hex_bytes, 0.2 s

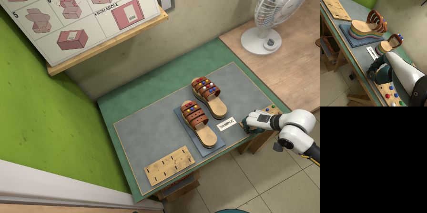R 243 857 315, -5 100 4, -82 -6 57, 5, tips 16 36 124, 24 54 126, 7 57 126, -10 41 62, -21 39 56. Base. Camera 896, -15 87 47, 99 17 0

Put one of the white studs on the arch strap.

800800800800800800FFF800800800800800800800800800800800800800800800800800800
